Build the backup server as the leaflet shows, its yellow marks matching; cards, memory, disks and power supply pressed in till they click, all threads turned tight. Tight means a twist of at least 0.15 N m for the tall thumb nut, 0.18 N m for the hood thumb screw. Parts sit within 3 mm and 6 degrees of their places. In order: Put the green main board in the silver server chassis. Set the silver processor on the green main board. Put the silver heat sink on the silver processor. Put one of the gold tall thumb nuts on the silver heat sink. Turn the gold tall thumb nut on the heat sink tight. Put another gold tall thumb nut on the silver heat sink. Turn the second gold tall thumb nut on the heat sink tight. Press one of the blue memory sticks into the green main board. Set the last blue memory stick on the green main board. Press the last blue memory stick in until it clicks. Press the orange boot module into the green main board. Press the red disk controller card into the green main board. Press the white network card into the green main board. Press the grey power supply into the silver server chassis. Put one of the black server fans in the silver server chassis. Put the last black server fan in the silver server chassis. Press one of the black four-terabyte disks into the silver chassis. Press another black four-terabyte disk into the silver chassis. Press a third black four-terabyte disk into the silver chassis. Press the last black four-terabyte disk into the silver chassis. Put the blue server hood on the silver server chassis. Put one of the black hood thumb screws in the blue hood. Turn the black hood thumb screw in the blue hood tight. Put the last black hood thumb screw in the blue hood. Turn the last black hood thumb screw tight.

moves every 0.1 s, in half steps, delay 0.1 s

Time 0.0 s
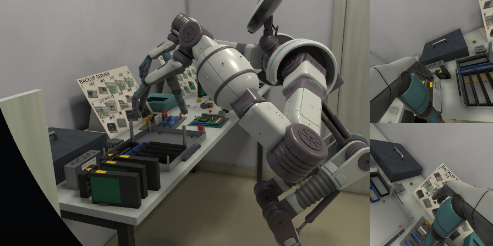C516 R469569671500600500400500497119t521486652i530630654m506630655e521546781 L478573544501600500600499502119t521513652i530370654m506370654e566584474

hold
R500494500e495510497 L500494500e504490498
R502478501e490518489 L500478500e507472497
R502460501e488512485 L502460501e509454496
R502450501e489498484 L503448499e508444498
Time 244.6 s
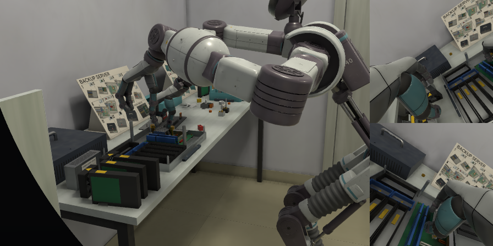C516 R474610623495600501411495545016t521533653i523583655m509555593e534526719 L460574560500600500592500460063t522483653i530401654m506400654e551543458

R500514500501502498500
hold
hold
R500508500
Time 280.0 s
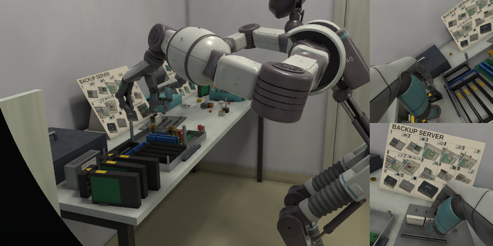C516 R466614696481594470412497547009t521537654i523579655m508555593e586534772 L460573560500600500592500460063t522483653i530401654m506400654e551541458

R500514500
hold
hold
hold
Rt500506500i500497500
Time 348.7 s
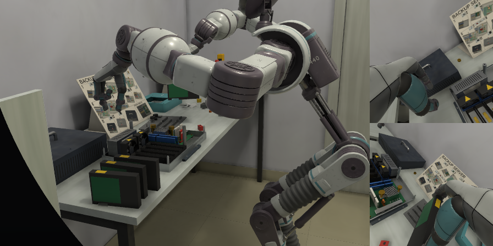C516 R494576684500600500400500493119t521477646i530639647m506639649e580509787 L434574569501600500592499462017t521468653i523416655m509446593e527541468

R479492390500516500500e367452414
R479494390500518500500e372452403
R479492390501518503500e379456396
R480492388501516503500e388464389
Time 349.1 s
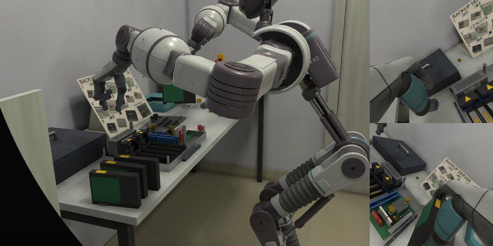C516 R489575662500600500400500505119t521477646i530639647m506639648e552499770 L434574569501600500592499462017t521468653i523416655m509446593e527541468

R479492390499516502500e400468385
R479494390500516500500e407472378
R479492390500516500500e417474373
R480492388500516500500e427478372
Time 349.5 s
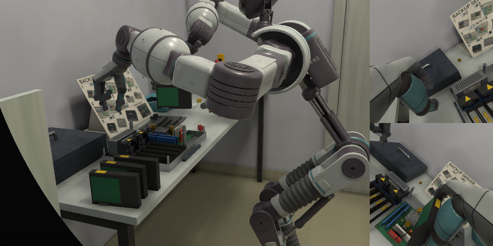C516 R485575639499600500402499518119t521477646i530639647m506639648e529493746 L434574569501600500592499462017t521468653i523416655m509446593e527541468

R482494390500518500500t498520505i499476507m501488502e436482373
R481494391499518502500e445488373
R480496393499516502500e452496373
R481508398501514503500e447530384
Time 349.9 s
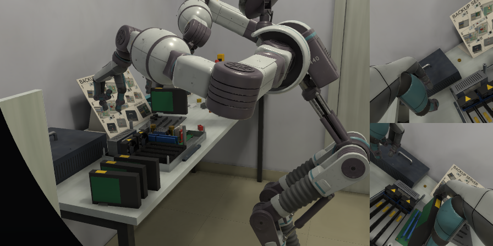C516 R480574616500600500405500530119t521477646i530639647m506639649e515489719 L434574569501600500592499462017t521468653i523416655m509446593e527541468

R485540422499512502500e438588421
R491576454500508500500e443614455
R495590485e460606482
R498580499e472600496
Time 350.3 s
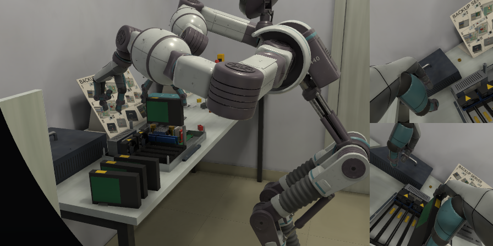C516 R477582599500600501408499539119t521477646i531639647m506639649e503503701 L434574568501600500592499462017t521468653i523416655m509446593e527542468

R503558502e482580503
R504542500e487566506
R503520499
R500506500
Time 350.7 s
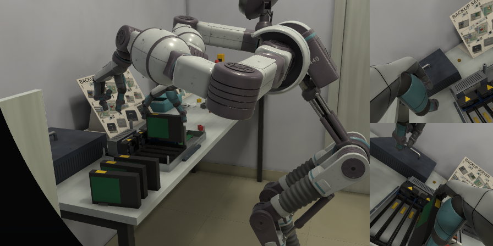C516 R477596599499600501408499539119t521477646i531639647m506639649e499521701 L434574569501600500592500462017t521468653i523416655m509446593e527542468

hold
hold
Rt498519505i498475507
hold
hold
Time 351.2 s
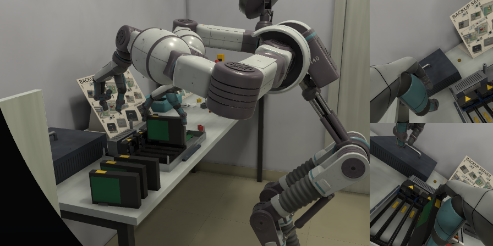C516 R477597599499600501408499539119t521476646i530639647m506638649e498522701 L434574569501600500592499462017t521468653i523416655m509446593e527542468

R502496501
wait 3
R501504503500502500500
R501512503
R501514503e497524501
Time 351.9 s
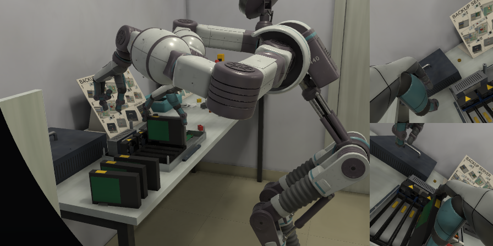C516 R477598599499600501408499539119t521476646i530639647m506638649e498523701 L434574569501600500592500462017t521468653i523416655m509446593e527542468

R500512500e496534502
R500512500e496538502
R500512500e497534501
hold
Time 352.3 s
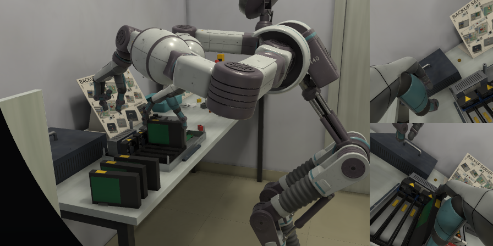C516 R477602599499600501408499540119t521476646i530639647m506638649e498529702 L434574569501600500592499462017t521468653i523416655m509446593e527542468

Rt499519505m501488503
hold
hold
hold
R500508500
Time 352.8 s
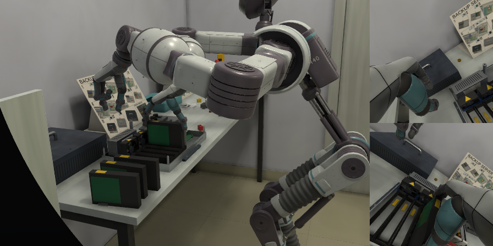C516 R477602599499600501408499540119t521476646i530639648m506638649e497531702 L434574569501600500592500462017t521468653i523416655m509446593e527541468

R500520500
R502528501e498530499
R503524499e498540499
R501518498e499542502
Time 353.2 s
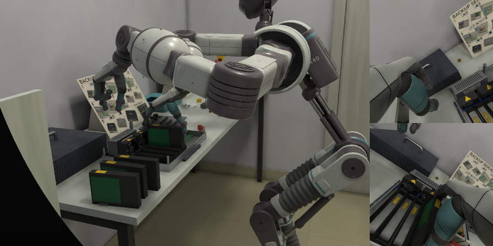C516 R477607599499600501408499539119t521476646i530639648m506638649e497535702 L434574569501600500592499462017t521468653i523416655m509446593e527542468

R501514498e500538500
R502512501t500519505i497474506
R502518501
R500522500e501526503
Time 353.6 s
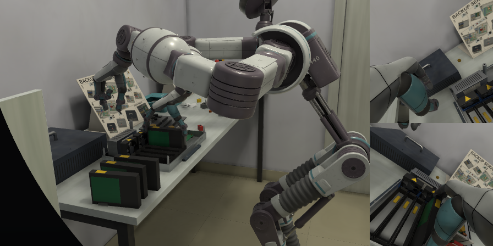C516 R477609599499600501408498539119t521476646i530638647m506638649e497541702 L434574569500600500592500462017t521468653i523416655m509446593e527541468

R500526500t502530507i499480506m500491501e501538498
R502526501
R502524501
R500516500
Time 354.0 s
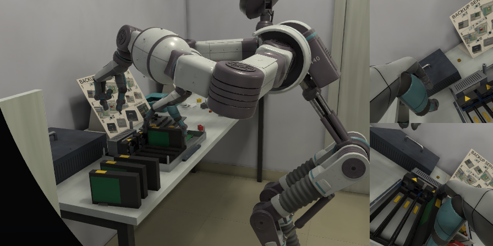C516 R477609599499600500408499539119t521477646i530640647m506639649e497545703 L435574569500600500592500462017t521468653i523416655m509446593e527542468

R499508502
R499500502
R499494502
R500492500
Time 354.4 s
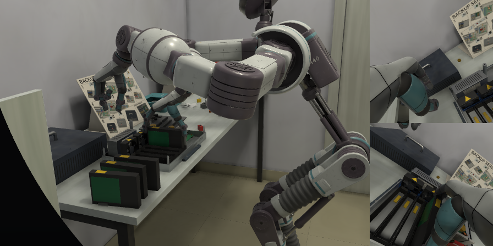C516 R477609599499600500408499539119t521478646i530640647m506639649e497545703 L434574569501600500592500462017t521468653i523416655m509446593e527542468

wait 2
R500496500t501516505i499490504m500495501
Rt499500500i500500501m500499500
Rt500499500i500500499m500500499
Rt500499499i500499499m500500499
Rt499500499i500499499m500501499
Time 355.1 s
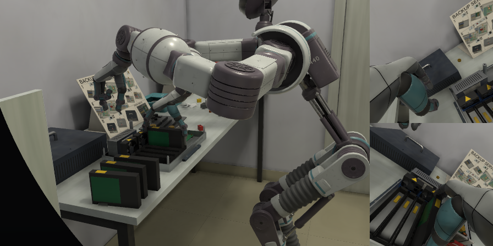C516 R477609599499600500408499539119t521475646i530642646m506641648e497545703 L434574569501600500592500462017t521468653i523416655m509446593e527542468

Rt501499499i500501499m500501499
Rt500499499i500502499m500502498
Rt499499499
R499494502t497499499
